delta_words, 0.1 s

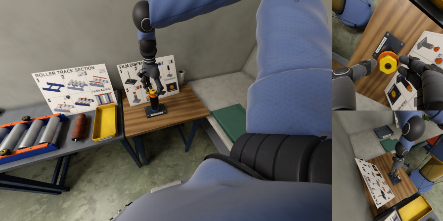R -81 434 540, 1 100 0, -74 1 68, 52, tips 0 -38 177, 15 36 178, -15 37 178. Camera 626, 0 76 66, 100 0 0

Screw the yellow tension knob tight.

R away 1 ccw 23 open 1t500499500i500500500m500500500
